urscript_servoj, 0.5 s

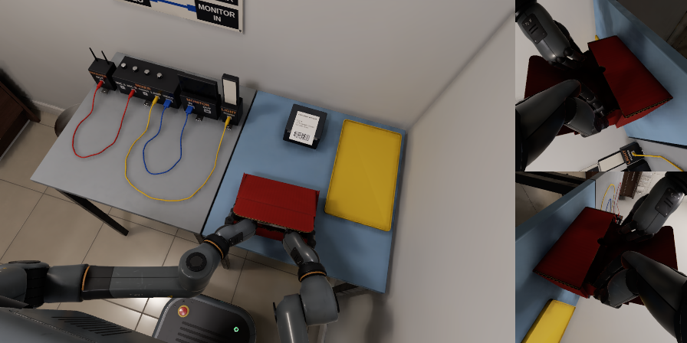R joints -31 32 -23 121 8 -11 -66, 456 -228 130, 86 -26 -44, 28 96 -1, 0, tips 17 38 123, 24 53 124, 6 55 124, -13 55 121. L joints 8 23 -70 99 -57 -51 12, 450 -40 130, 84 33 -44, -36 93 1, 0, tips 16 -37 123, 24 -52 124, 6 -53 125, -13 -52 121. Torso joints 772. Base. Camera 196 -134 950, 41 9 -91, 30 -95 4
servoj([-0.5385, 0.5616, -0.3950, 2.1180, 0.1406, -0.1903, -1.1519]) # right
rq_move(255) # right
set_thumb([0.017, 0.038, 0.123]) # right
set_index([0.024, 0.053, 0.124]) # right
set_middle([0.006, 0.055, 0.124]) # right
set_ring([-0.013, 0.055, 0.121]) # right
servoj([0.1314, 0.4033, -1.2271, 1.7314, -0.9940, -0.8945, 0.2177]) # left
rq_move(255) # left
set_thumb([0.016, -0.037, 0.123]) # left
set_index([0.024, -0.052, 0.124]) # left
set_middle([0.006, -0.053, 0.125]) # left
set_ring([-0.013, -0.052, 0.121]) # left
set_torso([0.772])
set_base([0.000, 0.000, 0.0000])

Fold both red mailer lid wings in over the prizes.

servoj([-0.5522, 0.5321, -0.3946, 2.0887, 0.1251, -0.1273, -1.1742]) # right
set_thumb([0.019, 0.055, 0.116]) # right
set_index([0.023, 0.047, 0.122]) # right
set_middle([0.006, 0.049, 0.121]) # right
set_ring([-0.013, 0.051, 0.119]) # right
servoj([0.1281, 0.4059, -1.2368, 1.6884, -1.0757, -0.8824, 0.2895]) # left
set_thumb([0.020, -0.054, 0.117]) # left
set_index([0.024, -0.046, 0.122]) # left
set_middle([0.006, -0.045, 0.121]) # left
set_ring([-0.013, -0.048, 0.120]) # left
